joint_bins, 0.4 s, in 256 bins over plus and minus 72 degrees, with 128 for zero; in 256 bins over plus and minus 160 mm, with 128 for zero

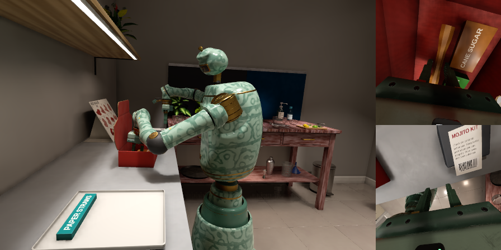R joints 128 80 -110 130 135 -112 86, 372 -343 148, 2 1 -100, 0 -100 -1, 37. L joints 69 10 -67 92 100 -130 28, 494 10 18, 11 -1 -99, -99 -1 -11, 29. Torso joints 271. Base. Camera 277 1111 384, -4 -98 -17, -100 3 5

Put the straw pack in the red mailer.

128 128 128 128 128 128 128 87 132 128 127 129 133 126 131 68 128 128 128 128
